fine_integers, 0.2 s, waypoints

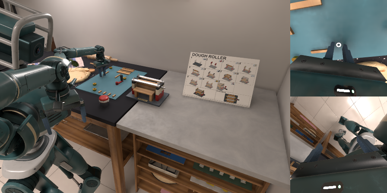R 199 -120 1133, 0 -1 -100, -84 -54 1, 110. L 152 750 926, 0 0 -100, -75 -66 0, 26. Base. Camera 469 -648 1573, 2 85 -52, 100 -2 0
19932,-12041,113304,27484,-15094,2,11000,15186,74978,92577,-28587,12969,4,2616,0,0,0

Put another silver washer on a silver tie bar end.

19907,-12038,113301,27510,-15103,-41,11000,15162,74923,91811,-28549,12941,84,2616,8,-6,-8
